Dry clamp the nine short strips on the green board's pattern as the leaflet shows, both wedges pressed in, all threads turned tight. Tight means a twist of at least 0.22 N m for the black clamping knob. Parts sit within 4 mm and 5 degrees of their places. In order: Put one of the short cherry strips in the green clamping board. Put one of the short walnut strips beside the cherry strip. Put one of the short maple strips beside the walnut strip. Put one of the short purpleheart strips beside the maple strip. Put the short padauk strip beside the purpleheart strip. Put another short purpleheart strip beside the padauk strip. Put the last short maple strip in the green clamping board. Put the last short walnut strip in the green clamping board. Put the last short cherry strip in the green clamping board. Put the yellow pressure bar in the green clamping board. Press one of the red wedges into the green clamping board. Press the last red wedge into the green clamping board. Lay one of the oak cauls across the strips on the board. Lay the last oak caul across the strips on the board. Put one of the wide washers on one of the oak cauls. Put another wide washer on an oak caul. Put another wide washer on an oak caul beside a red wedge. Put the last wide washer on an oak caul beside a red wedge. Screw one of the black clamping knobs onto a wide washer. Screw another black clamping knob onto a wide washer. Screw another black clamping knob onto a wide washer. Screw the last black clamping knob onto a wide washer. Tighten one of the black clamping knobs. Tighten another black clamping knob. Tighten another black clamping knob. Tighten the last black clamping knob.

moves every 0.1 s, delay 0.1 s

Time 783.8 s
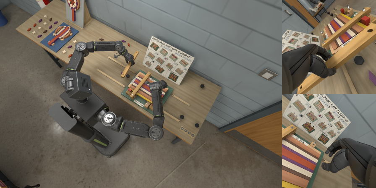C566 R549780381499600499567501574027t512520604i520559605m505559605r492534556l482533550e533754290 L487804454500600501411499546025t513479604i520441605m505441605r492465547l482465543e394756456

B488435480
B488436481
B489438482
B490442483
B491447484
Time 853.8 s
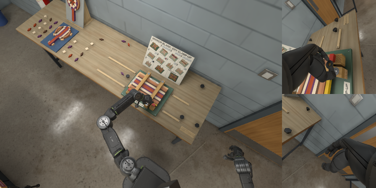C566 R653780270500600499557501582027t512520604i520559605m505559605r492534556l482533550e649754177 L515808369501600499401500489009t515476591i515446591m505464557r492465551l482467546e444761312

L446498539501482501500
L446499538501482500500e495496497
L446498538501482500500
L448498536501482500500
L464498525
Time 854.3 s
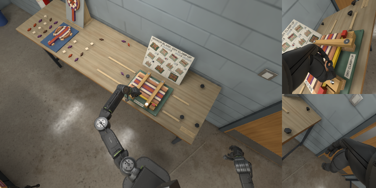C566 R653780270500600499557501582027t512520604i520559605m505559605r492534556l482533550e649754177 L494807385501600499406501465009t515476591i515446591m505464557r492465551l482467546e442760311

L482499512501493501500
hold
hold
L500499499
hold
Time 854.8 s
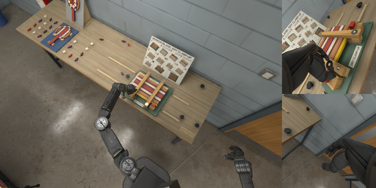C566 R653780270500600499557501582027t512520604i520559605m505559605r492534556l482533550e649754177 L487807390500600500410500457009t515476591i515446591m505464557r492465551l482467546e443760311

hold
hold
hold
L501499498
L502499498t499497499
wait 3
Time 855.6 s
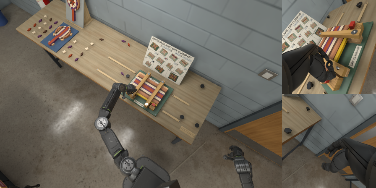C566 R653780270500600499557501582027t512520604i520559605m505559605r492534556l482533550e649754177 L488807390500600500410500457009t514476591i515445591m505464557r492465551l482467546e443760311

L499512497
L499524495
L499525495
L499516497
L500507498
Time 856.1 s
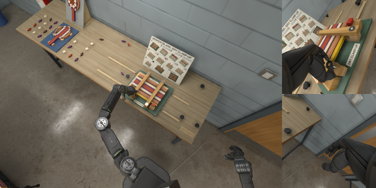C566 R653780270500600499557501582027t512520604i520559605m505559605r492534556l482533550e649754177 L487814389500600500410500457009t514476591i515445591m505464557r492465551l482467546e442762311

L500502499
hold
hold
L500500499
hold
L500502499
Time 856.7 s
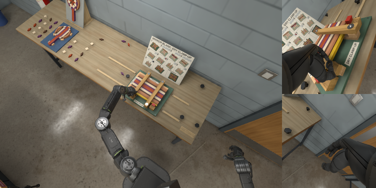C566 R653780270500600499557501582027t512520604i520559605m505559605r492534556l482533550e649754177 L487816389500600500410500457009t514476591i515445591m505464557r492465551l482467546e442762311

L500503499
L500503499
hold
hold
hold
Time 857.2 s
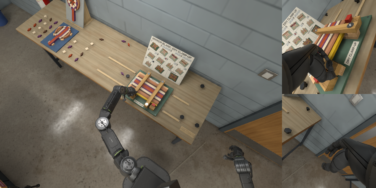C566 R653780270500600499557501582027t512520604i520559605m505559605r492534556l482533550e649754177 L487817389500600500410500457009t514476591i515445591m505464557r492465551l482467546e443763311

L500501498
L500503499t500498499i500502500
L500503499t500499500i500501500
Lt500501500i500499500
Lt500502500
Lt500503500i500497500
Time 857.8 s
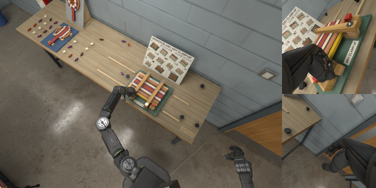C566 R653780270500600499557501582027t512520604i520559605m505559605r492534556l482533550e649754177 L487818389500600500410500457009t514476591i515445591m505464557r492465551l482467546e443763311

Lt500504500i500496500m500500502r500500502l500500501
Li499496500m500500504
Ll500501502
Lm500500503r500500502l500501502
Ll500500501
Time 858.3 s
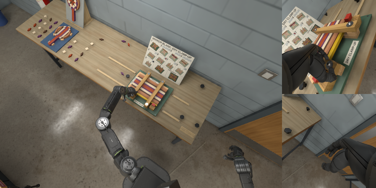C566 R653780270500600499557501582027t512520604i520559605m505559605r492534556l482533550e649754177 L487818389500600500410500457016t514480590i514440591m505464561r492465553l482467548e443763311

Ll500500501
Lr500501501
Ll501500501
hold
L499498499
L499489499
L500479499
L500470498
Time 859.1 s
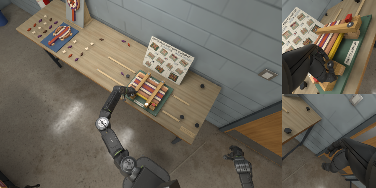C566 R653780270500600499557501582027t512520604i520559605m505559605r492534556l482533550e649754177 L487816389500600500410500457016t514481590i514440591m505464562r492466555l482467550e443763311

L500466499
L500463499499500500500
L500464499
L500473499
hold
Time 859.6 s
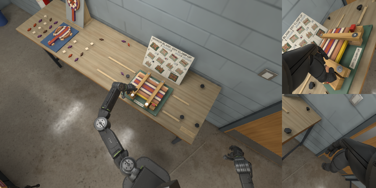C566 R653780270500600499557501582027t512520604i520559605m505559605r492534556l482533550e649754177 L487801389500600500410500457016t514481590i514440591m505464562r492466555l482467550e442759311

hold
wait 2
Lt500501501i500499502m500500501
Lt501505507i500493509m499499510
Lt500515513i501482513m499490528
Lt502525512i504476510m499465539
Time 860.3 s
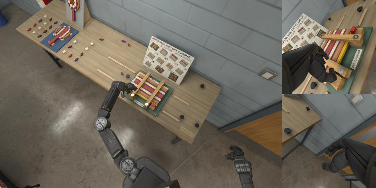C566 R653780270500600499557501582027t512520604i520559605m505559605r492534556l482533550e649754177 L487800389500600499410500457022t514484595i514435598m505464569r492466555l482467550e442759311

Lt500522506i505483504m501454531
Lt498515499i504491499m501460513
Li503497499m501477501
hold
Li501497499
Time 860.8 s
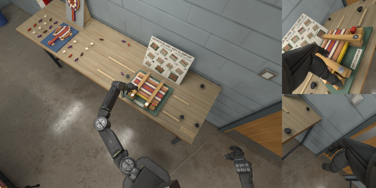C566 R653780270500600499557501582027t512520604i520559605m505559605r492534556l482533550e649754177 L487800389500600499410500457081t513510603i519414605m505413605r492466555l482467550e442759311

hold
L503499497t500493501i500502500m500503500
L520500489500498500500t500487501i500509500m500509500
L539501480500496500500t500485501i500511500m500513500e495496497
L554501473500494500500t500489500i500508499m500512500
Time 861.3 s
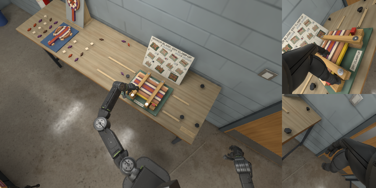C566 R653780270500600499557501582027t512520604i520559605m505559605r492534556l482533550e649754177 L491800387500600499410499456070t513501604i520420606m505417605r492466555l482467550e442759311

L560501470501494499500m500505500
L561501470500494499500i500504500m500505500
L560502470500494499500t500494500m500502500
L560502471500494499500t499500500m500502500
L560502470500493500500t500501500m500501500
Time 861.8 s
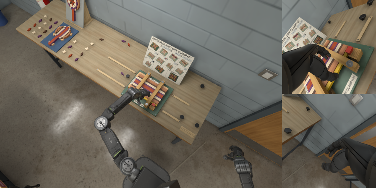C566 R653780270500600499557501582027t512520604i520559605m505559605r492534556l482533550e649754177 L519801374500600500415500447051t513491604i520428605m505427605r492466555l482467550e444758312

L560502470500493500500
L560501470500493499500e529501516
L559502471500494499500e534500517
L559501471500494499500e538500517
L559502471500493500500e544502517
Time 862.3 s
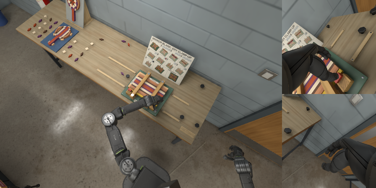C566 R653780270500600499557501582027t512520604i520559605m505559605r492534556l482533550e649754177 L545803362500600499421499439052t513493604i520428605m505428605r492466555l482467550e457759319

L560501470500493500500e546503515
L560502470500493500500e550504513
L560502470500494499500e555503511
L559502471500494499500e558502508
L559501471501494499500
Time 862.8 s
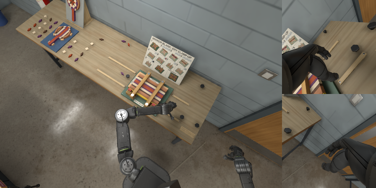C566 R654780270500600499557501582027t512520604i520559605m505559605r492534556l482533550e649754177 L569804350500600499427499432052t513493604i520428605m505428605r492466555l482467550e474760324

L559501471501493500500
L559502470501493500500
L559502470500493500500e564500491
L559502470500494499500e563490487
L558502471500494499500e563489482
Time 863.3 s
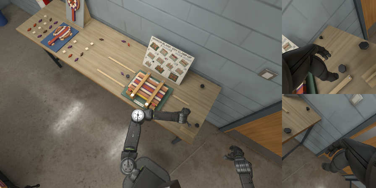C566 R654780270500600499557501582027t512520604i520559605m505559605r492534556l482533550e649754177 L598805336499600499435499424052t513493604i520428605m505428605r492466555l482467550e506760323

L557503472501494499500
L555509473501494499500
L550518475501494499500
L537531482
L522539488500497500500
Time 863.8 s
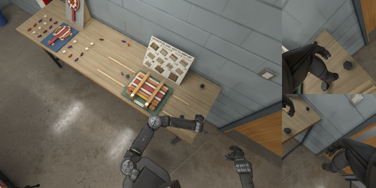C566 R654780270500600499557501582027t512520604i520559605m505559605r492534556l482533550e649754177 L619809326500600499441499419052t513493604i520428605m505428605r492466555l482467550e527760314

L509532495
hold
L498505500501500499500
hold
hold
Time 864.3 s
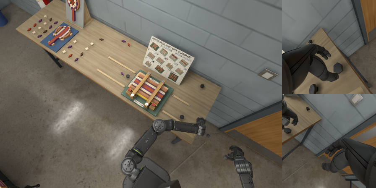C566 R654780270500600499557501582027t512520604i520559605m505559605r492534556l482533550e649754177 L624819324500600500443500418052t513493604i520428605m505428605r492466555l482467550e534766308

L498511503e502503498
L498522505t500497500i500503500m500503500
L498528504t500495500i500505500m500505500
L498527502t500495500i500505500m500505500
L498522500t500495500i500505500m500505500
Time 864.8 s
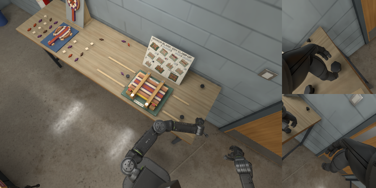C566 R654780270500600499557501582027t512520604i520559605m505559605r492534556l482533550e649754177 L623827325500600500443500418044t513489604i520432605m505432605r492466555l482467550e534769307

L498517500t500496500i500505500m500505500
L498510500t500496500i500502500m500502500
Lt500499500i500502500m500502500
Lt500497500i500502500m500502500
Lt500492499i500505499m500505499r500500498l500499499
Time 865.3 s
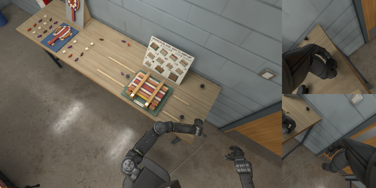C566 R654780270500600499557501582027t512520604i520559605m505559605r492534556l482533550e649754177 L623832326500600500443500418035t513484604i520437605m505437605r492466555l482467550e535772306

Lt500496500i500504500m500504500r500500501l500500501
Lt500501500i501500500m500499500r500500501l500500501
Lt500495499i500502500m500502500l500501500
Lt501488498i499505499m500504499r500500498l500500498
Lt501485497i499507499m500507498
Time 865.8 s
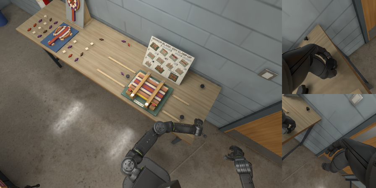C566 R654780270500600499557501582027t512520604i520559605m505559605r492534556l482533550e649754177 L623832326500600500443500418030t513482604i520438605m505439605r492466555l482468549e535772306

Lr500500497l501500498
Lt501486497i499509499m500508498l501499498
Li499509498r500500498
Lr500500498l500500498
Li499508498r500500498l500500498
hold
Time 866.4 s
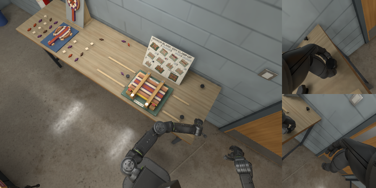C566 R654780270500600499557501582027t512520604i520559605m505559605r492534556l482533550e649754177 L623832326500600500443500418029t513481604i520439605m505440605r492466551l483467546e535772306

Lt501485496r500500498l500500498
hold
L498499500
L497499500r500499499l500499499
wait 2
Lr499499499l500499499
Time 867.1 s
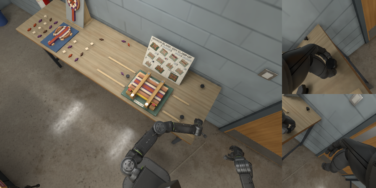C566 R654780270500600499557501582027t512520604i520559605m505559605r492534556l482533550e649754177 L623832326500600500443500418029t513481604i520439605m505440605r492466548l482466543e534772306

hold
hold
L496482497
L493465494500501499500
L486453486500504499500e483474518
L478452478500506500500
